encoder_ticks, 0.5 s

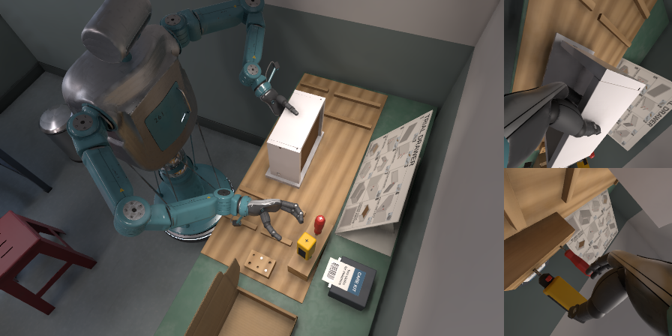R joints 82 36 -107 87 -37 -50 35, 698 -193 183, 90 -43 0, 43 90 0, 70, tips 15 4 124, 21 89 125, 4 90 125. L joints 90 58 -104 127 10 -50 -100, 558 180 227, 92 -37 15, -16 0 99, 9, tips 14 -30 127, 21 -54 123, 1 -53 121. Torso joints 305. Base. Camera 866 -537 1172, -32 42 -85, 89 45 -11
2982,2453,827,3035,1631,1479,2450,70,15,4,124,21,89,125,4,90,125,3068,2713,867,3498,2164,1474,910,9,14,-30,127,21,-54,123,1,-53,121,305,0,0,2048

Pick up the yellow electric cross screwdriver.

2977,2414,847,2927,1636,1520,2470,70,15,4,124,21,89,125,4,89,125,3068,2713,867,3498,2163,1475,911,0,15,-51,121,20,-41,117,4,-43,114,306,0,0,2048
